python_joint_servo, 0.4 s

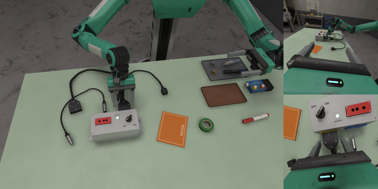R joints 50 47 -39 97 -128 88 29, 693 -349 66, 43 3 -90, 6 -100 0, 70. L joints 47 34 -29 89 123 -69 116, 645 126 215, 1 -99 -10, -100 0 -7, 110. Torso joints 594. Camera 1137 -333 735, -58 8 -81, 11 99 2
right.servo_j([0.877, 0.818, -0.688, 1.693, -2.231, 1.528, 0.498])
right.gripper.move(0.070)
left.servo_j([0.821, 0.600, -0.514, 1.553, 2.142, -1.204, 2.030])
left.gripper.move(0.110)
torso.move(0.594)

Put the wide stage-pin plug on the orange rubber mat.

right.servo_j([0.864, 0.800, -0.701, 1.654, -2.252, 1.488, 0.485])
